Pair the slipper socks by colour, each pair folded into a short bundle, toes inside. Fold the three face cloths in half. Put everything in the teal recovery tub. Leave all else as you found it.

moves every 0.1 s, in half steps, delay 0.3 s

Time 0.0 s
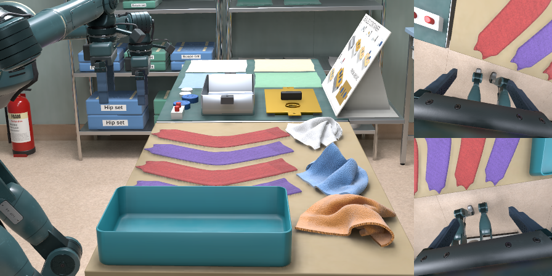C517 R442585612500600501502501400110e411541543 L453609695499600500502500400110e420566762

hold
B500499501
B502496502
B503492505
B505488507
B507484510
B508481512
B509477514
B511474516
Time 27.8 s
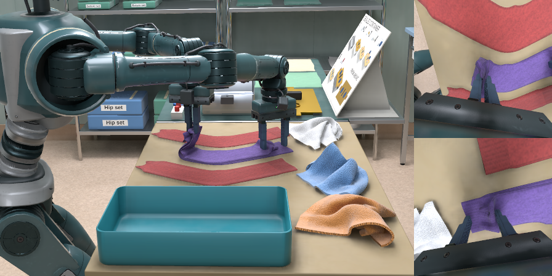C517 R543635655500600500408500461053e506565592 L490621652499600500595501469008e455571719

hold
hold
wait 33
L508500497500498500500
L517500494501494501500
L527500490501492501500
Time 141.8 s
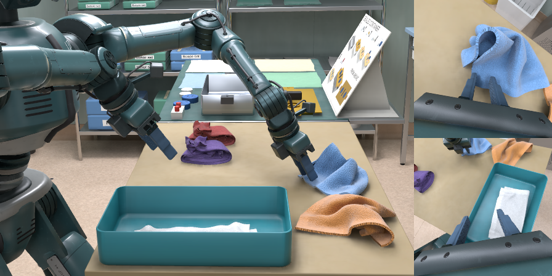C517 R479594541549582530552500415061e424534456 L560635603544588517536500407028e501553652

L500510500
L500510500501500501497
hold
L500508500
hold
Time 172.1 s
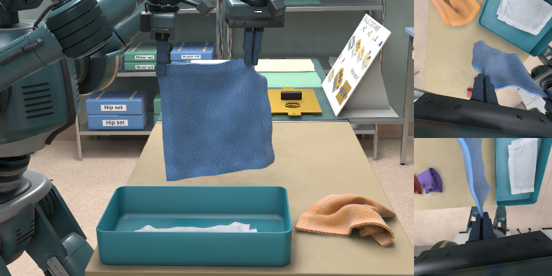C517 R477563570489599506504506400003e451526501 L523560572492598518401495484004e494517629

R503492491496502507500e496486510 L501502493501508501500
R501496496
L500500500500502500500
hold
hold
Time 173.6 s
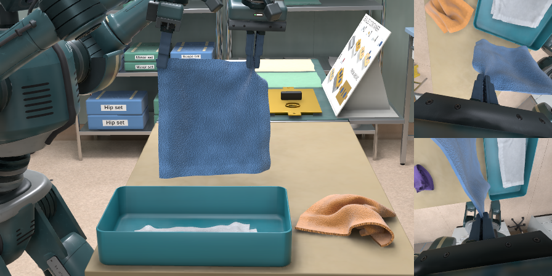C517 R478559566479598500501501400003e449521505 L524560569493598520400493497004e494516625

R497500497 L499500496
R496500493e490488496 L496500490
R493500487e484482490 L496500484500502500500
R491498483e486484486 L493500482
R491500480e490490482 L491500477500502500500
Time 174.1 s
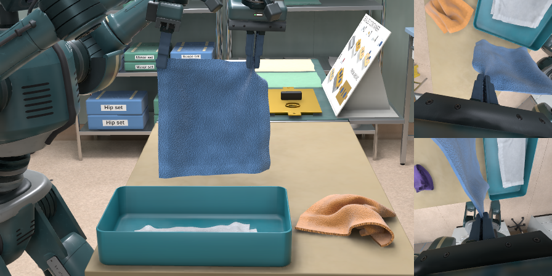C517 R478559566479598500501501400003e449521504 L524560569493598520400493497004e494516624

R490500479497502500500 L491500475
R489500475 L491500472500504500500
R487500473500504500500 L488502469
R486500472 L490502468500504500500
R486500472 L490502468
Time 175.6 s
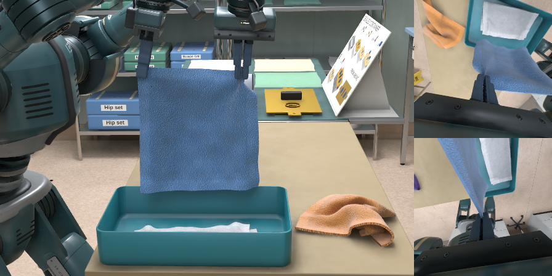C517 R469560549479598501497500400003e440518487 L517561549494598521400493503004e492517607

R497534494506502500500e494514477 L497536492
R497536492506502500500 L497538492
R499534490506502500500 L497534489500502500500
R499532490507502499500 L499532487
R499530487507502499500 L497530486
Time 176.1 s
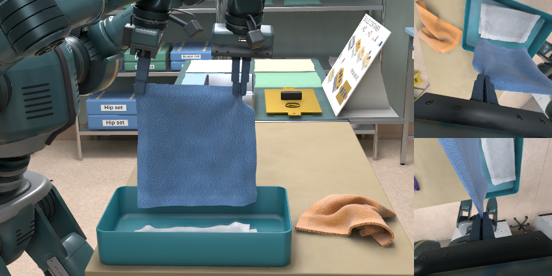C517 R468568546479598506496506400003e439522480 L516569546494598521400493503004e493519606

R499526487507500499500 L499526487
R500516492506500500500 L500514492
hold
L500500500
hold
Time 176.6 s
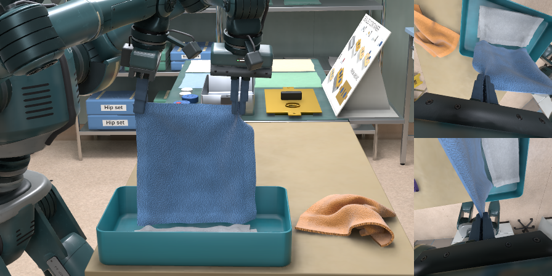C517 R468576543480597512495512401003e438528474 L515577543494597522400493504004e495523603

hold
hold
R499510493503500500500 L501510493e497498492
R498520484506500500500 L500520486
R500526480508500500500 L498524482500502500500
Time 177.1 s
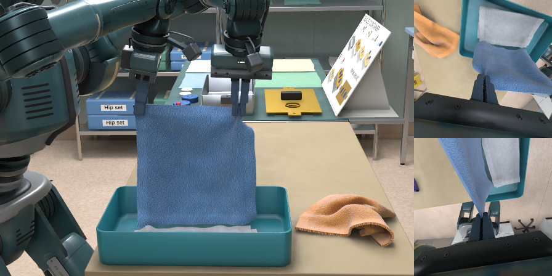C517 R468576543480597513495512401003e438528473 L515577543494598521400493504004e495524603

R500524480508502500500 L500524480
R498520479 L498522479497502500500
R498518476503500500500 L498520476494502500500
R498518476 L498518476
R498518476503500500500e484508482 L498518473496500501500
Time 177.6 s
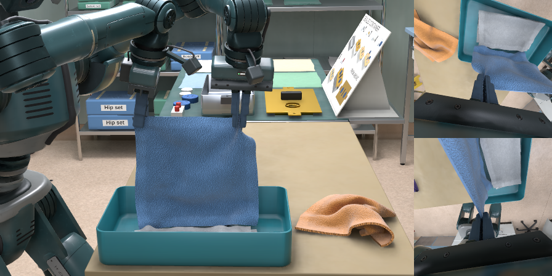C517 R468581539480596518495517402003e436533468 L515583539494598521400493504004e495525599

R498518473 L498516473496500501500
R498516473503500500500 L498516473494502500500
R498516473 L498516473
R498516473 L498518473497500500500
R498518473 L498518473494500500500
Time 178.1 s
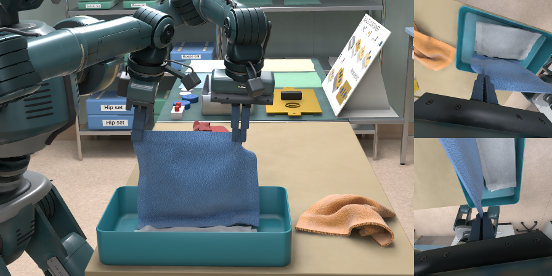C517 R467586532480596520495519402003e432536463 L515587532494598517400493504004e495529595

R498518473 L498520473493502501500
R498520473 L500518475492502500500
R498520473497500500500 L500518475492500500500e499508487
R498520476 L498520473492500500500e497508486
R498518476496500501500 L500520475492502500500
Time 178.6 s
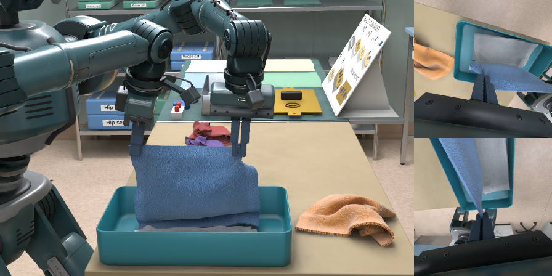C517 R467590525480596520495520402003e428540458 L514592525493599513400493505004e495533590

R498518476496500501500 L498520476493502501500
R500518477 L500518477494500500500
R498516479497502500500 L498516479494500500500
R498514482 L498514482494502500500
R498512484497500500500 L500512486494502500500
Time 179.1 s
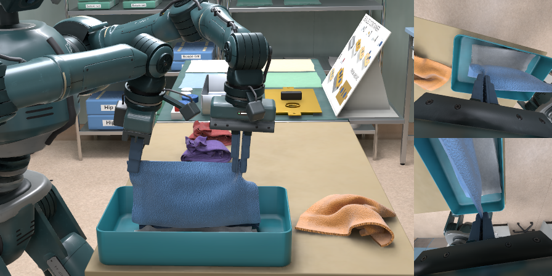C517 R466596518480596517495516401003e425542455 L514597518493600506400493505004e494536587

R500510489 L500510489494500500500
R500508492 L499508490
R500506492499500499500 L500506492
Re497492500
hold
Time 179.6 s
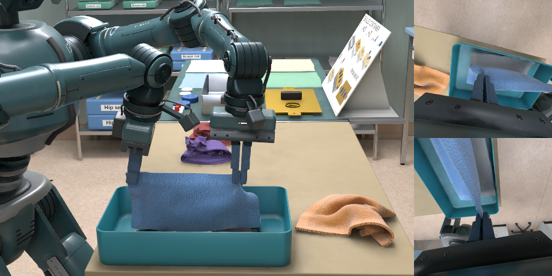C517 R466599514480597515495514401003e424544453 L514601514493600501400493505004e494539585

hold
hold
hold
R500504506499500501500 L499502504497502500500
R500506508496500501500 L499506510494500500500
R501510513492500500500 L502510516493500501500
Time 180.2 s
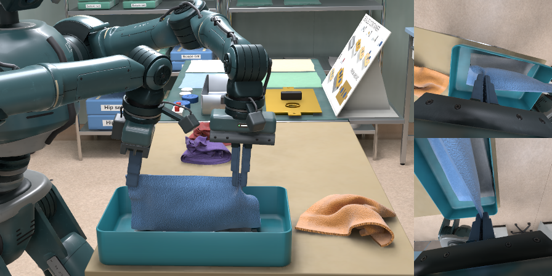C517 R466600513480597514495514401003e423543453 L514601513493600501400493505004e494540584

R502514518489500500500 L503514520490500501500
R503516523487500501500 L502516524490500501500
R503518523487500501500 L500516525490498501500
R503518523487500501500 L500516525490498501500e514494542
R502518524489500500500 L502518524492500500500
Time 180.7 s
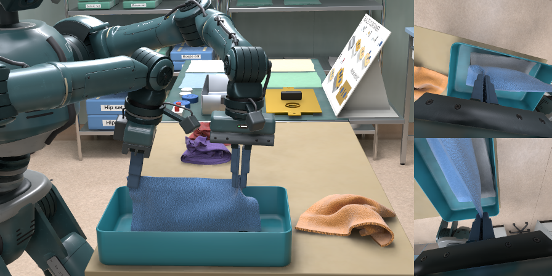C517 R466602516480598509496508400003e427543456 L514604516493600496400493505004e497539590

R502518524489498500500 L503518525492500500500
R502518524489498500500 L502518527493500501500
R503518525489500500500 L502518527494500500500
R503518525490500499500 L503518525494500500500
R503518523492498500500 L503520523493498501500
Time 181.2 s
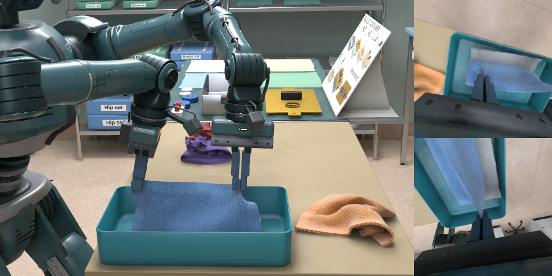C517 R467607522479598498497497400003e435542463 L514608523493599487400493504004e501539602

R502520521492498500500 L502520521493498501500
R502522518492498500500 L502522521494500500500
R500524517492498500500 L500522520496500499500
R500526517492498500500 L502522518497500500500
R502526516493500499500e519502527 L500522517496500501500
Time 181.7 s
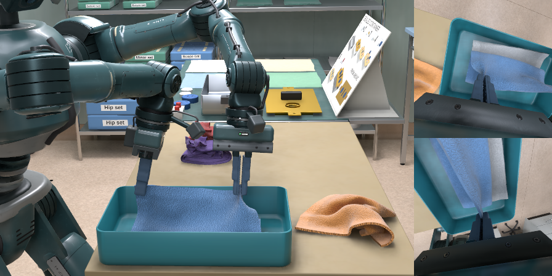C517 R467612529479597489498488401003e443543471 L515613529492598481400493503004e504541611

R503526514494500500500 L502522516
R501524513494498500500 L500520514497500500500
R500520508494498500500 L500516508497498500500e500498511
R500514506 L500512506497500500500e500498506
R500508503 L500506503
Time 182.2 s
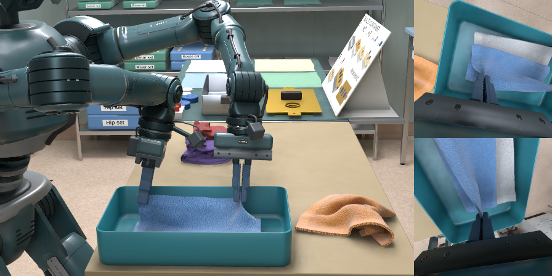C517 R468619533479596483499482402003e448544478 L515619534493597477400493503004e505544617

hold
L500500500500500500500
hold
hold
R501496499 L500496497
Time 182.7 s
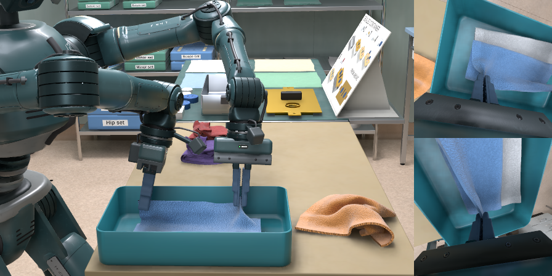C517 R468622535479596480500480402003e450546480 L515622536493597476400493502004e506544619

R500492497 L500494497
R500488494500500500500 L500490494
R499484493503500500500 L500486492503500500500
R499480490506500500500 L500482489
R499478487506500500500 L499480487503502500500
R500476486504502501500 L499478487
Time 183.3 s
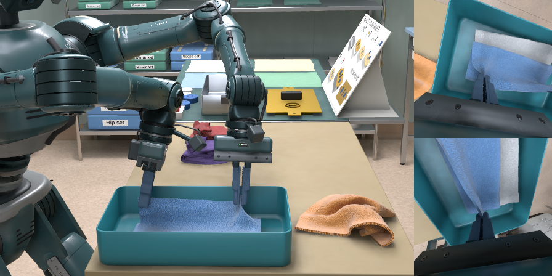C517 R468620534479596481500480402003e449545479 L515621535493597476400493502004e505544619

R500474486504502501500 L498478484503502500500
R498474484506500500500 L498480484
R498476484506500500500 L500480483503502500500
R498478484506500500500 L498480484
R498480484506500500500 L498480482503500500500
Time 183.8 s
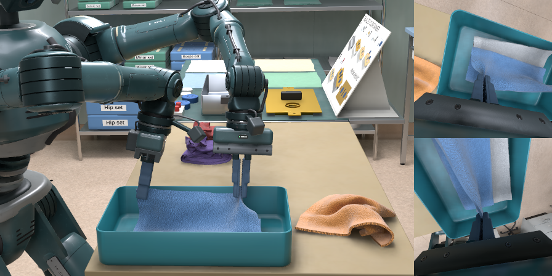C517 R468614531479597486499486401003e445543474 L515615531493597479400493503004e505541615

R498480482506502500500 L498480482503500500500
R498478482507500499500 L498478482503502500500
R498478482508500500500 L500478483504502501500
R498478482508500500500 L498478482506500500500
R498480479508500500500 L498480482
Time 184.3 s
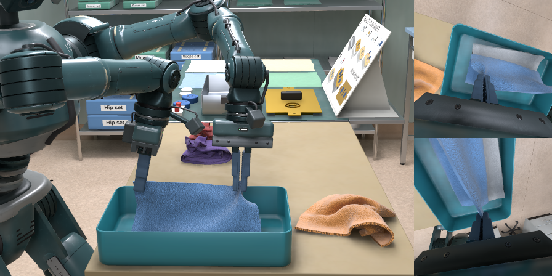C517 R467608526479597492498491400003e440541468 L514610527493598481400493503004e503540609

R497480477508500500500 L497480480504500499500e488486472
R497480477507500501500 L498480479
R498482476508500500500 L498482479506502500500
R500484477508500500500e474496480 L498484479
R497488477508500500500 L498488479504500501500
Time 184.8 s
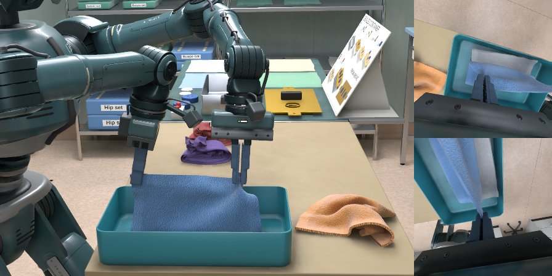C517 R467602520479598499498499400003e433541462 L514604521493599485400494502004e501537603

R498490476508500500500 L500490477503500500500
R497494475508500500500 L498494476503500500500
R498496470506500500500 L497496472
R497498466506500500500 L497498466
R498498465506500500500 L498498465
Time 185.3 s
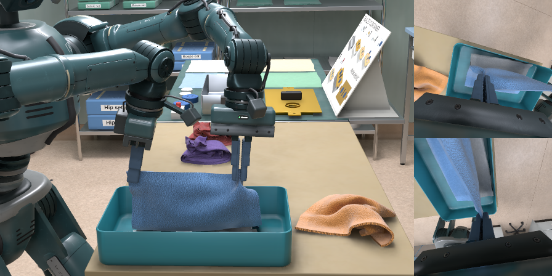C517 R466599514479598506498506400003e427541456 L514600515493599489400493502004e498537595

R498498465506500500500 L498498465
R498498470506500500500 L498498470
R498500479506500500500 L498500479
R499504490 L500504489
R500510497499500501500 L501510496
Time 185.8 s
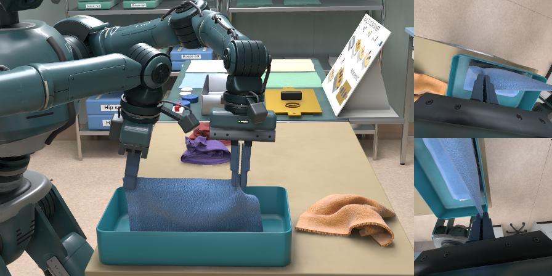C517 R466598505480597511498511401003e420543451 L513599507493599489400493502004e495540585

R501516501497500500500 L500516500497502500500
R500520503497500500500 L500520503
R500518503497500500500 L501518504e503500506
R500514503e504494504 L500514503
Re503496503 L500506503
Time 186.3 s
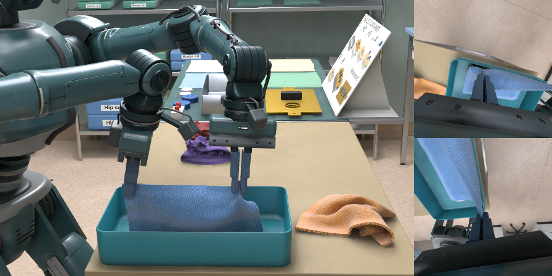C517 R466600503479597512498511401003e418545450 L513602505493599488400493503004e493542582

hold
hold
hold
hold
hold
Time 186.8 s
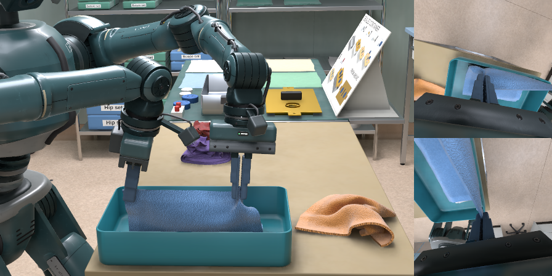C517 R466603503479597510498510401003e419545450 L513604505493599488400493503004e494542583

R500504506499500499500 L500502503497500500500
R501506510497500500500 L500506508
R502510516496500501500 L500510514497500500500
R500514520494500500500 L502514518
R500516525493500499500 L502514521497502500500
R502516527493500499500 L502516524494502500500
R503514528492500500500 L502514527
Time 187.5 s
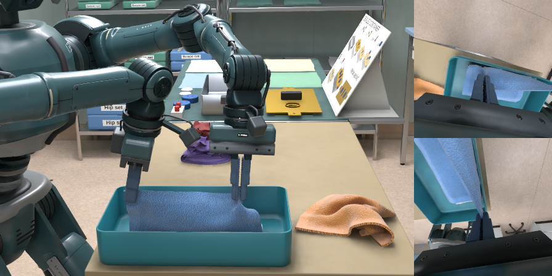C517 R466604506479597508498507400003e421545451 L513606507493599486400493502004e496542586

R503514528492500500500 L502514527496500501500
R503514528492500500500 L503512528
R503512528492500500500 L502514530497500500500
R503512528489500500500 L502514530497500500500
R502512527489500500500 L503512528497502500500
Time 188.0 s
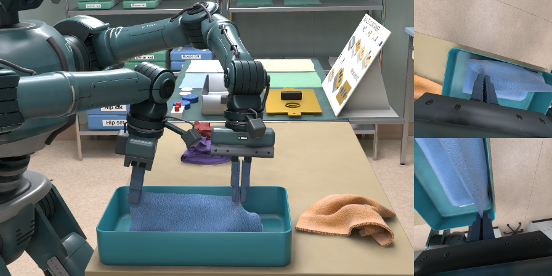C517 R466608513479598500498500400003e428545456 L514610514493598483400493503004e500542595

R502514527492500500500 L503512528497502500500e507496530
R502516527492500500500e530494532 L502514527496500501500
R503518525492500500500 L502514527
R503516525492500500500 L502516527497500500500
R502518524492498500500 L502516524497500500500
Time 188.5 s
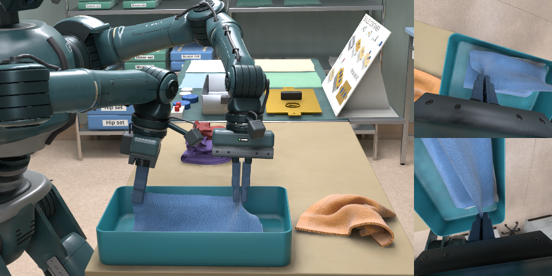C517 R467612521479597492498492400003e436545463 L514613522493598480400493503004e503542603

R502520524492498500500 L502516524497500500500
R502522524493500499500 L500518523497500500500
R502522524493500499500 L500520523
R502522521494498500500 L500520520499500501500
R502520518494498500500 L502518518
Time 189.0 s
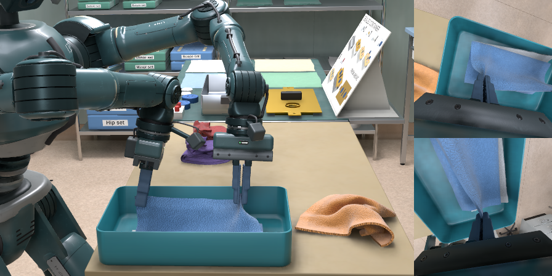C517 R467617528479597484499484401003e444545471 L515618529493597477400493502004e505543611

R501516513 L503514514497500500500
R500512508497500500500 L500510508
L499506504500500500500
hold
hold
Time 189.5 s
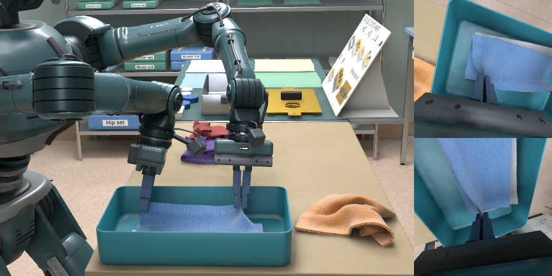C517 R468622532479596480500480402003e449547478 L515622533493597475400493502004e506545617

hold
R500506503 L501500499
R500512503500502500500 L501504499500502500500
R501516504499504501500 L501506499500504500500
R503516503 L503506497500504500500
R503518503499502499500 L501506496500504500500e499498493
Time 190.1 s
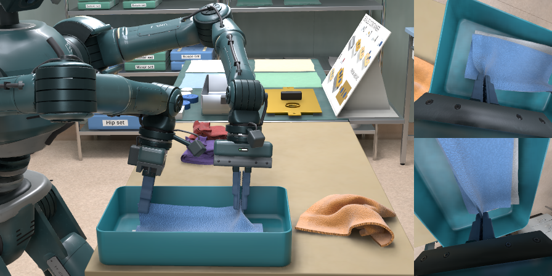C517 R468623533479596480500479402003e449548478 L515623534493597476400493502004e506545617

R500518503499504499500 L500506497500504500500
R500516503 L500504497500504500500
R501514504500502500500 L501504499500504500500
hold
hold
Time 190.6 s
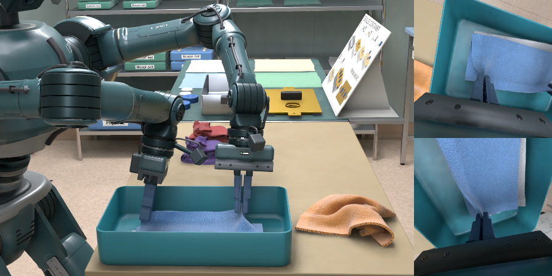C517 R468627534479596480497479402003e450551480 L515624533492597476400493504004e506546616

R500500500
hold
R501500501500502500517 L500502500500500500518
R501498507 L506500500
R500496514500500500537 L514500500500500500536
R502496518 L518500498
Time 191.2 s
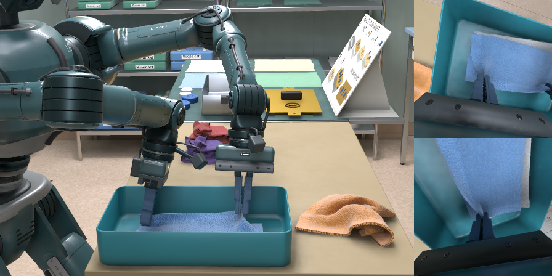C517 R468630534478596480496479402003e451552480 L516625533492597476400493506004e506546615

R502496518 L516500498
R500498511 L510500499
hold
hold
hold
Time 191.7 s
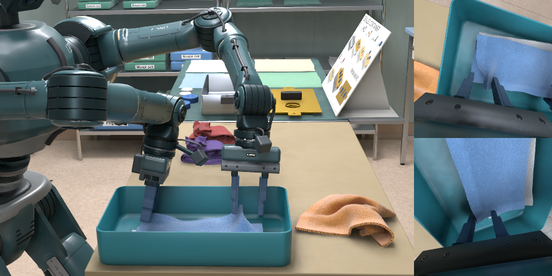C517 R468629538478596480496479402040e452552483 L519625532492597476400493506043e506547615

hold
R501500499503500497500 L497500500500500497500
R501500499504500493500 L493500499500500494497
R501500496508500489500 L489498497500498489500
R503500494511498483500 L483500497500498486500
R503500494513498482500 L483500497498496484500
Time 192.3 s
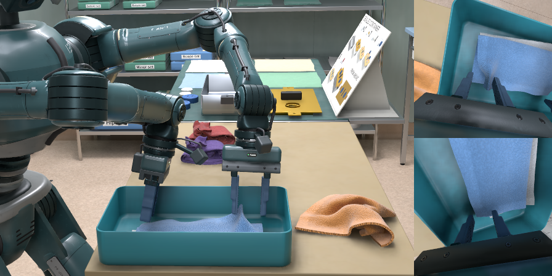C517 R468629538479596481496480402040e452552483 L519625532493597476400494506044e506547615

R503500497513498482500e479488468 L486500497500496486496
R504500499513498482500 L489502500500498492500
R504500499514498483500 L489502500499500496496
R504500499511500486500 L490506501
R503500500508500489500 L490508501
